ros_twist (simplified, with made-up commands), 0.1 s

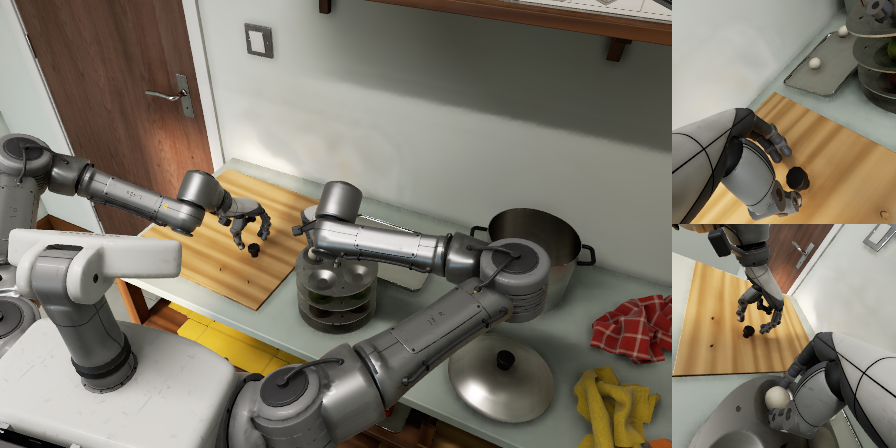R 582 -103 968, 0 0 -100, 80 61 0, 15, tips 15 27 134, 17 70 136, 7 47 74, -11 44 66. L 660 94 886, 0 0 -100, -86 51 0, 46, tips 13 -20 134, 26 -81 136, 7 -82 135, -11 -43 72. Base. Camera -237 -385 1768, 74 21 -64, 27 -96 -1

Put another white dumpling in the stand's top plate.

right_twist: {linear: {x: 0.000, y: 0.000, z: 0.000}, angular: {x: 0.00, y: 0.00, z: 0.00}}
right_gripper: {position: 0.000}
right_thumb: {thumb_x: -0.007, thumb_y: -0.022, thumb_z: -0.001}
right_index: {index_x: 0.000, index_y: 0.000, index_z: 0.000}
right_middle: {middle_x: 0.000, middle_y: 0.000, middle_z: 0.000}
right_ring: {ring_x: 0.000, ring_y: 0.000, ring_z: 0.000}
left_twist: {linear: {x: 0.000, y: 0.000, z: 0.000}, angular: {x: 0.00, y: 0.00, z: 0.00}}
left_gripper: {position: 0.046}
left_thumb: {thumb_x: 0.000, thumb_y: 0.000, thumb_z: 0.000}
left_index: {index_x: 0.000, index_y: 0.000, index_z: 0.000}
left_middle: {middle_x: 0.000, middle_y: 0.000, middle_z: 0.000}
left_ring: {ring_x: 0.000, ring_y: 0.000, ring_z: 0.000}
cmd_vel: {linear: {x: 0.000, y: 0.000}, angular: {z: 0.00}}
